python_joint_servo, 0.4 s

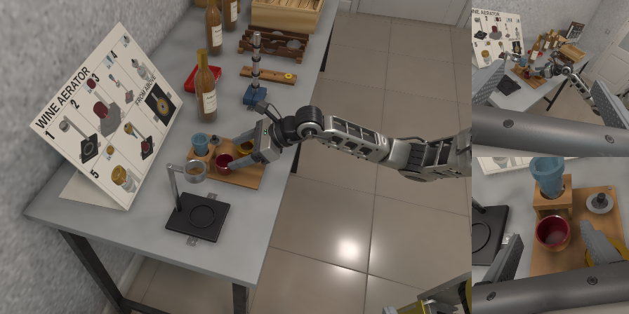R joints -2 35 16 108 -144 58 1, 502 -429 75, 81 -4 -59, -6 -100 0, 73. L joints 37 51 -9 131 -70 52 -6, 370 95 395, 27 -96 -7, -94 -28 19, 110. Torso joints 412. Base. Camera 452 206 785, 5 -66 -75, -100 -6 -1
right.servo_j([-0.032, 0.605, 0.281, 1.888, -2.511, 1.013, 0.015])
right.gripper.move(0.073)
left.servo_j([0.652, 0.890, -0.157, 2.280, -1.220, 0.905, -0.106])
left.gripper.move(0.110)
torso.move(0.412)
base.move(0.000, 0.000, 0.000)

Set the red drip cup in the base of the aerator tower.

right.servo_j([0.047, 0.573, 0.198, 1.724, -2.539, 0.909, -0.033])
